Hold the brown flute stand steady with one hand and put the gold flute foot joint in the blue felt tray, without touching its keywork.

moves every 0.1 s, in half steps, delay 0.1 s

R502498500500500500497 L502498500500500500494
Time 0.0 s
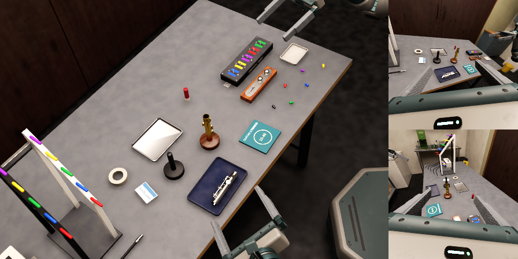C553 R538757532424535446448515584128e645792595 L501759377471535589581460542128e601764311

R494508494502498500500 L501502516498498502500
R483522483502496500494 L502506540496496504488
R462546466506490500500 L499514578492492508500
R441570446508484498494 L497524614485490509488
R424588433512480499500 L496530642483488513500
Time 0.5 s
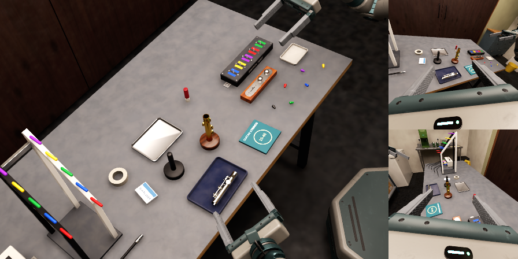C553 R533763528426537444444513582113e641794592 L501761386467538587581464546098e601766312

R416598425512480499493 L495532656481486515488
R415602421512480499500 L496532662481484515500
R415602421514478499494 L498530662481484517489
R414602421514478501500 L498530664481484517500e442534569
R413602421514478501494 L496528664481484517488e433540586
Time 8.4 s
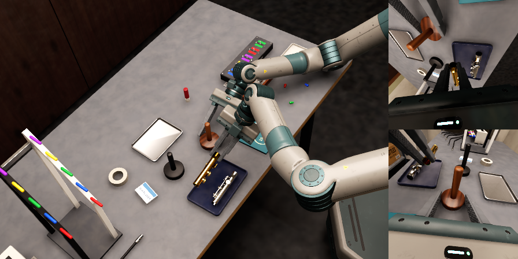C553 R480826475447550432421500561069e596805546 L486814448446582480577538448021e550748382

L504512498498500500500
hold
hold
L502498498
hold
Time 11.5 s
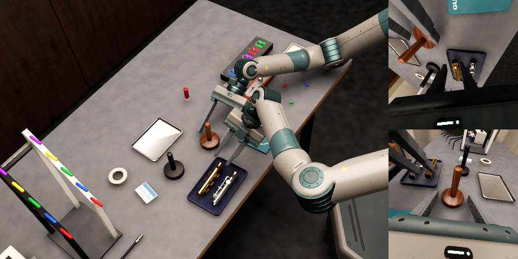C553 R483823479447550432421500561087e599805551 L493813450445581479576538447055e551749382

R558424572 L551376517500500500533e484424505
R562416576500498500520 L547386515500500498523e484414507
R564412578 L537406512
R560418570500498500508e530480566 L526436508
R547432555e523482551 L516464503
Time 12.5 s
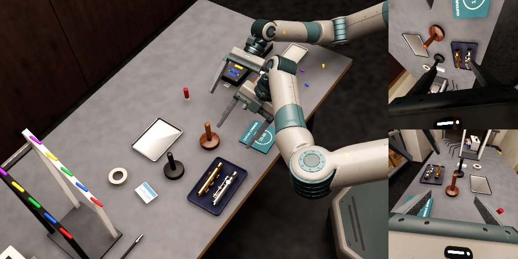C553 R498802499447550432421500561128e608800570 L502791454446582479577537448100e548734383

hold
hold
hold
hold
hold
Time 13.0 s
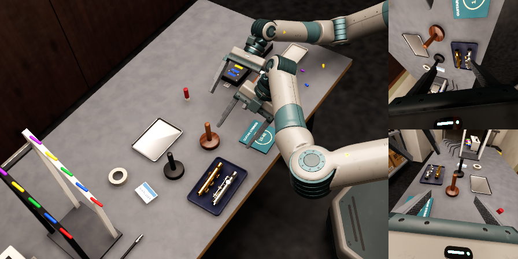C553 R498802499447550432421500561128e608800570 L502791454446582479577537447100e548734383

hold
hold
hold
hold
hold
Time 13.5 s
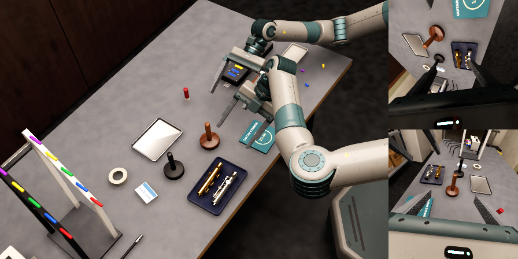C553 R498802499447550432421500561128e608800570 L502791454446582479577537447100e548734383

done
